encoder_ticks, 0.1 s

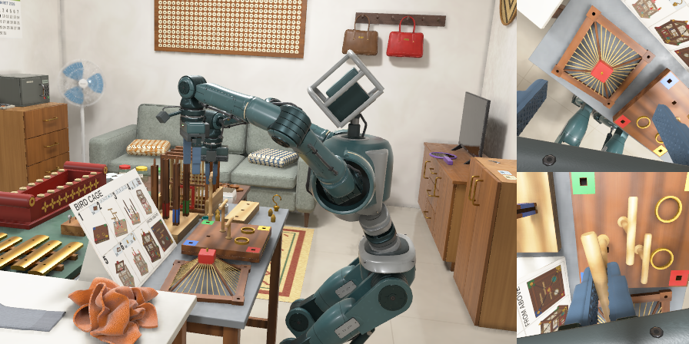R joints 116 9 -106 75 -63 87 -40, 492 -8 228, 0 -1 -100, -98 -20 0, 11. L joints 147 45 -130 80 -55 101 -126, 460 330 362, 0 0 -100, 48 -88 0, 110. Torso joints 262. Base. Camera 55 1657 689, 16 -96 -24, -98 -17 5
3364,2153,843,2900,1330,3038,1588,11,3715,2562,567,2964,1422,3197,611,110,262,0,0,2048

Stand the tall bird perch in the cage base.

3349,2094,838,2861,1336,3018,1696,0,3715,2562,567,2963,1422,3197,611,110,262,0,0,2048
